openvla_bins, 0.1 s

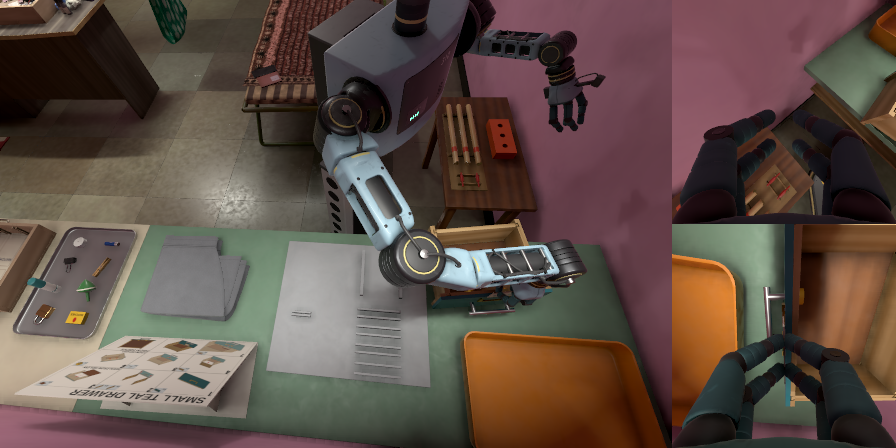R 441 174 772, 6 46 88, -6 -88 47, 0, tips 18 -5 130, 19 5 131, -19 6 130, -19 -5 130. L 695 -297 892, 49 76 43, -72 63 -29, 17, tips 19 17 131, 19 -17 131, -19 -17 131, -19 17 131. Base. Camera 947, -6 -47 -88

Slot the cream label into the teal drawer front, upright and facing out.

128 128 128 128 128 128 0 128 128 129 128 128 128 129 128 128 128 128 128 128 128 128 128 128 128 39 128 128 128 128 128 128 128 128 128 128 128 128 128 128 128
